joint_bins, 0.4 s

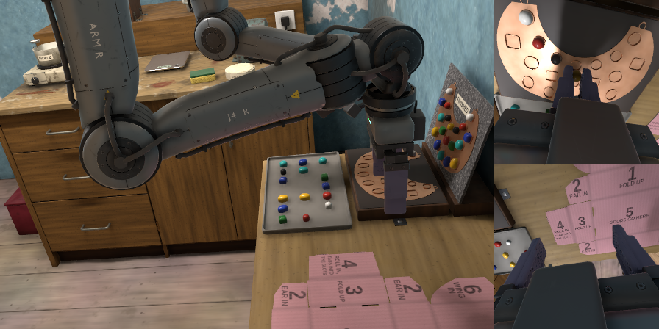R joints -10 4 -15 115 5 -104 10, 358 -173 201, 0 0 -100, 0 -100 0, 94. L joints 2 0 -15 81 -3 -83 18, 423 142 66, 0 0 -100, 0 -100 0, 12. Torso joints 726. Base. Camera 247 -813 609, -13 87 -48, 99 7 -13

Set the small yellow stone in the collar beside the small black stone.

128 128 128 128 128 128 128 255 130 128 129 124 128 129 127 0 128 128 128 128
